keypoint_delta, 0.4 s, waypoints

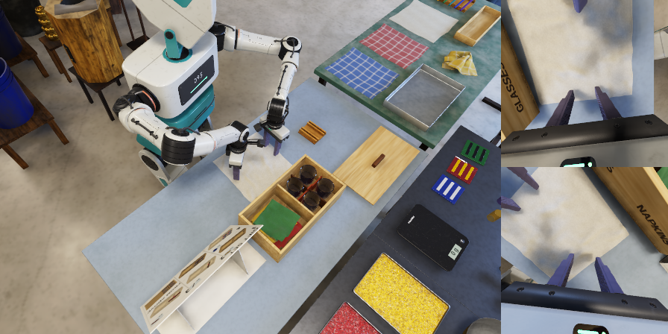R -11 1161 725, 0 100 0, -15 0 -99, 52. L 133 1174 855, 0 100 0, -66 0 75, 52. Base. Camera 1211, 3 84 54, 100 -4 0

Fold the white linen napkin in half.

R501508499465500499534501505 L500508500 B500500500
